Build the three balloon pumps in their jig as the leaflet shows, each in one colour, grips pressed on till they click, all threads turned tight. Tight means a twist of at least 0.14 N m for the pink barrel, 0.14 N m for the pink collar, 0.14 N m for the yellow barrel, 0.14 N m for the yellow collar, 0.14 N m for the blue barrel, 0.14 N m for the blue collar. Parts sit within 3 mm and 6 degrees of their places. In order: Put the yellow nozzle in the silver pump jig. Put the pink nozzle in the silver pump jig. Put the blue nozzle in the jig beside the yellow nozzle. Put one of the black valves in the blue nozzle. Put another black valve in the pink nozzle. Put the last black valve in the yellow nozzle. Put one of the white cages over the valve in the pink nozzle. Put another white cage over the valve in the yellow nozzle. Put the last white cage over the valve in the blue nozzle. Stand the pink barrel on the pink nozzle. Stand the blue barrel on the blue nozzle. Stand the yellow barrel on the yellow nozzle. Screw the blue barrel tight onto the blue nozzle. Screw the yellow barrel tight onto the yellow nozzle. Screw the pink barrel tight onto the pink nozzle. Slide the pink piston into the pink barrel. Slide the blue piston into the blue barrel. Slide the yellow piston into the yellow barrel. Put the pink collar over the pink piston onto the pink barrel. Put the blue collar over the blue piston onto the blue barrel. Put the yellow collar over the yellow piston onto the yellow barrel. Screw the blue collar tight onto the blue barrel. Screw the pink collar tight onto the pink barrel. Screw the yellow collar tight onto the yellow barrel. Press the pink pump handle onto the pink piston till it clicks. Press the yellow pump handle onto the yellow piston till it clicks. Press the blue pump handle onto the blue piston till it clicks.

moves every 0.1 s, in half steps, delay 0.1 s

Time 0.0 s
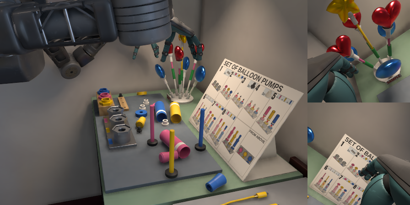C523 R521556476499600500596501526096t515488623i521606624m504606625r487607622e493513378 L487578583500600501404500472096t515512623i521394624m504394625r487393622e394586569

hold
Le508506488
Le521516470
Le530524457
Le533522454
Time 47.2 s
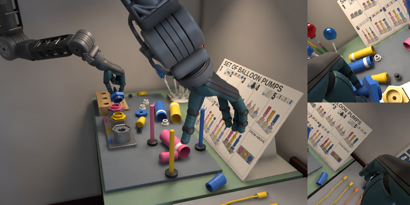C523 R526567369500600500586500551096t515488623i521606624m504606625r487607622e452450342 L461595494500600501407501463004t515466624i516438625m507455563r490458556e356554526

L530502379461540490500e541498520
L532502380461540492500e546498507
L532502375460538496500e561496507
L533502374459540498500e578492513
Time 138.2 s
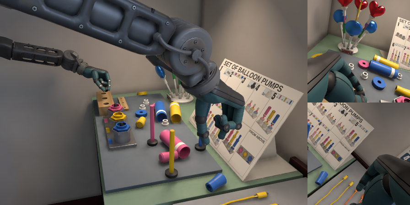C523 R528571368499600500586501551014t515526624i515568625m507543574r490540566e433485324 L442605541544563436418499442000t515464624i516443625m507455563r490457556e325546525

L493518496494474495500t501491497i501510497e483492489
L499530497497488496500t501494498i501506498e499500506
L502524501t501495499i501505499m500501501r500501501e505502513
L499510502m500501502r500501502
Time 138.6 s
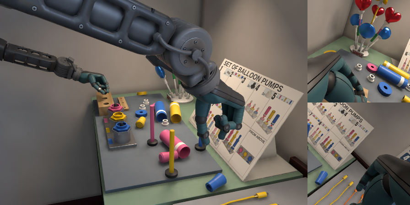C523 R528571368499600500586501551014t515526624i515568625m507543574r490540566e433485324 L441610541557558442429499430001t515465624i516443626m507455563r490457556e321543524

Lm500501503
Lr500501502
L500500500
L501504498499496502500
L499512497495490502500
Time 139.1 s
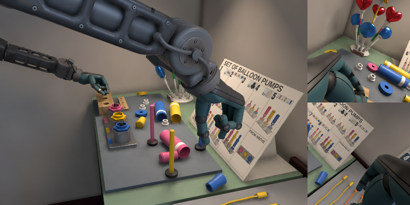C523 R528571368499600500586501551014t515526624i515568625m507543574r490540566e433485324 L441610541557558442429499430001t515465625i516443626m507456566r490459559e321543524

L497520496493488501500
L496524498493488501500e506504492
L500524500495492502500e505502503
L501522503e508502506
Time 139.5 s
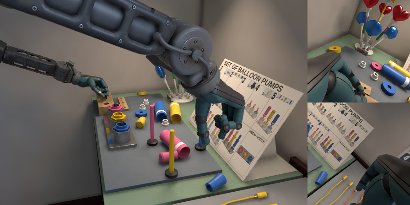C523 R528571368499600500586501551014t515526624i515568625m507543574r490540566e433485324 L441613540561556444434495425001t515465625i516443626m507456566r490459559e321544522

L502516501e507504503
hold
L498502499
hold
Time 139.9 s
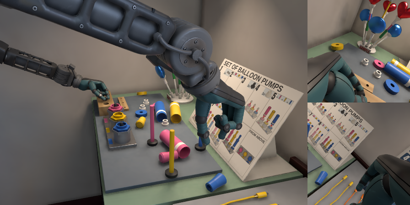C523 R528571368499600500586501551014t515526624i515568625m507543574r490540566e433485324 L441616540561556444435494424001t515465625i516443626m507456566r490459559e323545523

hold
Lt501496499i500504499
Lt500499500i500502500
Lt500501500i500499500
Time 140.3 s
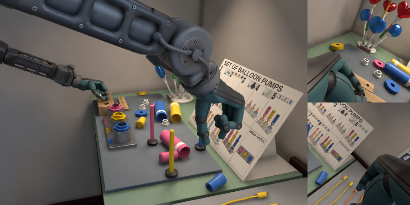C523 R528571368499600500586501551014t515526624i515568625m507543574r490540566e433485324 L441616540561556444435494424001t515465625i516442626m507456566r490459559e323544523

Lt500503500i500497500
Lt500505500i500495500
Li499494499m500501503r500501503
Lt500502499i499497499m500500505r500501505
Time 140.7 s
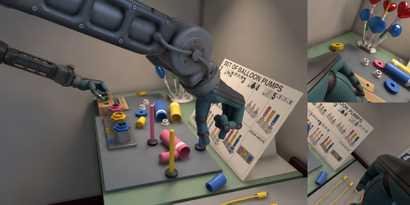C523 R528571368499600500586501551014t515526624i515568625m507543574r490540566e433485324 L441616540561556444435494424007t515469625i516439626m507456566r490459559e323544523

Lm500500505r500501505
L500498500t500499500m500500504
L500484500r500500502
L500470500m499500502
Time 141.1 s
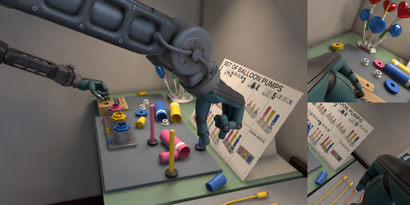C523 R528571368499600500586501551014t515526624i515568625m507543574r490540566e433485324 L441616540561556444435494424009t515470624i515436625m507457572r490460565e322544523

L500464500503500504500
L503466499507502508500
L504474495513504515500
L507484495519506525500
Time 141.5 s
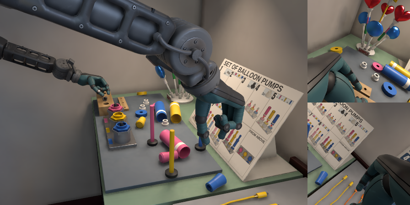C523 R528571368499600500586501551014t515526624i515568625m507543574r490540566e433485324 L441610540559559445435495424008t515469625i515436625m506457574r490460566e319542527

L505490494527510535500e530520416
L507490499534512543500e530516457
L506490501542514547500e528514493
L509490495545514549500e532516522
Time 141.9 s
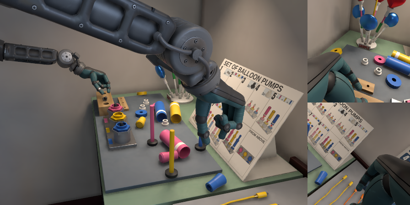C523 R528571368499600500586501551014t515526624i515568625m507543574r490540566e433485324 L442608539537582456431492428008t515469625i515436625m506457574r490460566e325546512

L510490494547516550500e536518549
L512490495549514550500e547518572
L509490495550514549500e559518566
L508492493551516547500e569518551
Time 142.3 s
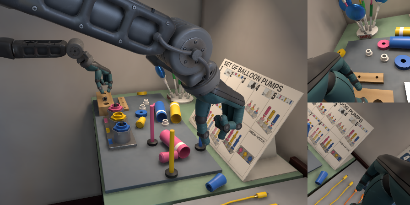C523 R528571368499600500586501551014t515526624i515568625m507543574r490540566e433485324 L442607539502599484427491432008t515469625i515436625m506457574r490460566e334549524

L508496488549516546500e575520528
L508496488549516546500
L507496490548514543500
L507498490545514540500
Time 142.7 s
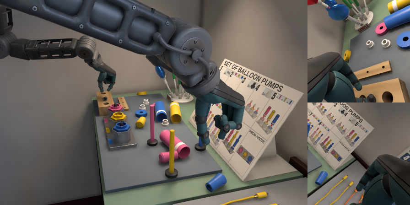C523 R528571368499600500586501551014t515526624i515568625m507543574r490540566e433485324 L442606539475596515424490436008t515469625i515436625m506457574r490460566e345552527

L506500492540512533500e561506503
L504502493532510526500e552502512
L501514498522506519500e540498519
L501526498513504511500e526498510
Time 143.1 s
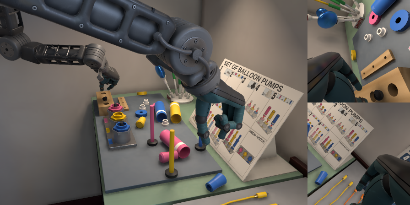C523 R528571368499600500586501551014t515526624i515568625m507543574r490540566e433485324 L443605538455577545421490440008t515469625i515436625m506457574r490460566e360554529

L500522500
hold
L500502500500500500500
hold
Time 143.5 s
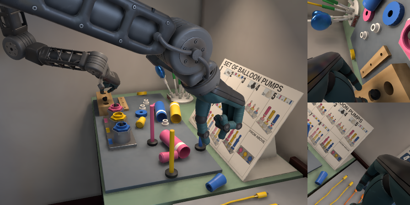C523 R528571368499600500586501551014t515526624i515568625m507543574r490540566e433485324 L443608539454574549420489440008t515469625i515436625m506457574r490460566e361554529

hold
L501472498t500505500i500496500
L500444500497500501500
L500430500492506498500
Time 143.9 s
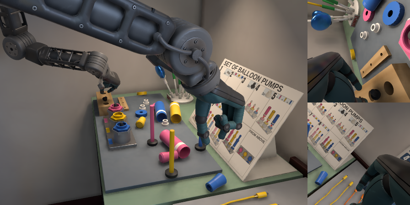C523 R528571368499600500586501551014t515526624i515568625m507543574r490540566e433485324 L443607538454574549420489440009t515470625i515436625m506457574r490460566e361554529

L499442502483510494500
L496492503470518488500
L495544506461524483500
L489562508461522479500
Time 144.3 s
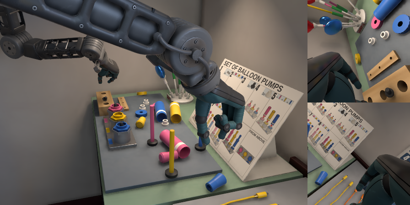C523 R528571368499600500586501551014t515526624i515568625m507543574r490540566e433485324 L443597538460581543416486448015t515474625i515433625m506457574r490460566e356553533

L489548508467518477500
L490532506475512479500
L493520505481508484500
L496510503489504490500
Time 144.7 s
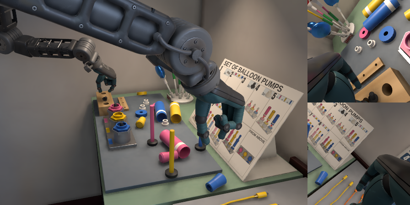C523 R528571368499600500586501551014t515526624i515568625m507543574r490540566e433485324 L442607539477594527408488463015t515474625i515433625m506457574r490460566e343549539

L499504502
hold
hold
hold
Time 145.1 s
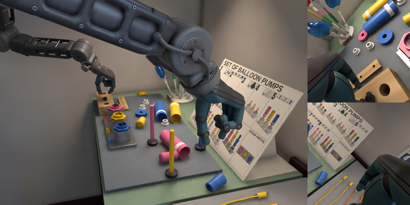C523 R528571368499600500586501551014t515526624i515568625m507543574r490540566e433485324 L442609539482596523407490465015t515474625i515433625m506457574r490460566e340547541

hold
Le493506477
Le491512455
Le491510455
L500500500
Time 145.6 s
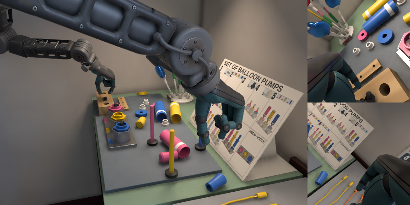C523 R528571368499600500586501551014t515526624i515568625m507543574r490540566e433485324 L442609539482596522407490465015t515474625i515433625m506457574r490460566e339549536

hold
hold
hold
L495502506494500490500
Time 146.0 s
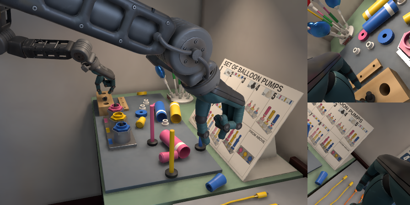C523 R528571368499600500586501551014t515526624i515568625m507543574r490540566e433485324 L442609539482596523407490465015t515474625i515433625m506457574r490460566e339549534

L490504515489502481500
L487504518487502480500
L489502513490504484500
L497502505494502490500
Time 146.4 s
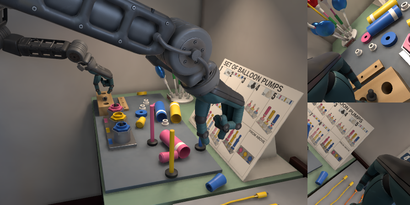C523 R528571368499600500586501551014t515526624i515568625m507543574r490540566e433485324 L440609541492598516406498466015t515474625i515433625m506457574r490460566e333546536

L498502504
hold
hold
hold
L501482498502498501500
